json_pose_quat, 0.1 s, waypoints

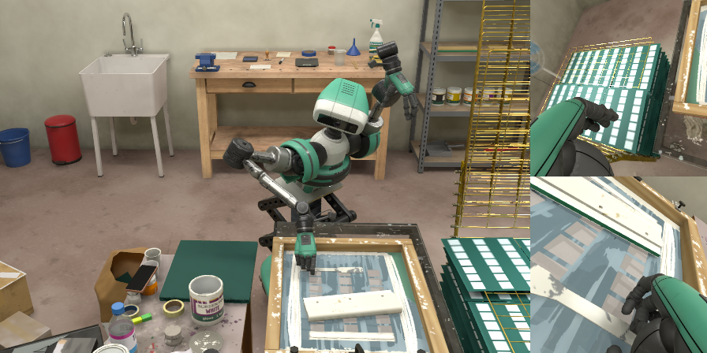R 473 -484 -5, 9 6 -99, 71 -71 3, 23, tips 16 21 106, 16 74 107, 6 44 74, -10 40 66, -22 39 60. L 453 -33 480, -16 0 -99, -99 0 16, 96, tips 15 12 123, 21 -106 124, 4 -106 125, -13 -107 122, -28 -104 102. Camera 1599 -1693 1178, -67 59 -44, 67 74 -2
{"right": {"position": [0.473, -0.484, -0.005], "rotation": [0.007, -0.922, -0.383, -0.054], "gripper": 0.023, "thumb": [0.016, 0.021, 0.106], "index": [0.016, 0.074, 0.107], "middle": [0.006, 0.044, 0.074], "ring": [-0.010, 0.040, 0.066], "little": [-0.022, 0.039, 0.060]}, "left": {"position": [0.453, -0.033, 0.480], "rotation": [0.059, 0.705, -0.704, -0.056], "gripper": 0.096, "thumb": [0.015, 0.012, 0.123], "index": [0.021, -0.106, 0.124], "middle": [0.004, -0.106, 0.125], "ring": [-0.013, -0.107, 0.122], "little": [-0.028, -0.104, 0.102]}}

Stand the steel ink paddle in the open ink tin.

{"right": {"position": [0.474, -0.485, -0.009], "rotation": [0.006, -0.922, -0.383, -0.053], "gripper": 0.020, "thumb": [0.017, 0.024, 0.107], "index": [0.017, 0.070, 0.108], "middle": [0.006, 0.043, 0.075], "little": [-0.021, 0.039, 0.059]}, "left": {"position": [0.454, -0.035, 0.480], "rotation": [0.059, 0.705, -0.704, -0.057]}}
